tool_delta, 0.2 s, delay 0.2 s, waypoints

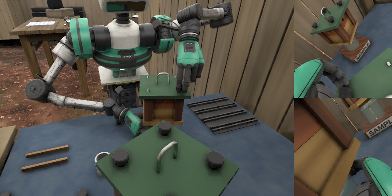R 49 455 559, 97 21 13, 13 -1 -99, 79, tips 15 -3 124, 24 91 126, 6 91 125, -10 43 56, -22 42 51. L 110 258 512, -1 100 1, 8 -1 100, 32, tips 15 -24 124, 23 -70 125, 7 -70 125, -10 -42 63, -22 -39 57. Base. Camera 513, 0 51 86, 100 0 0

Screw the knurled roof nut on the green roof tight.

R500500499500500500485t501536499i499483500m500483498r501499501l501499501 L499498500501500394499t499501500i500500500m500499500r500501502l501500501 B500500500
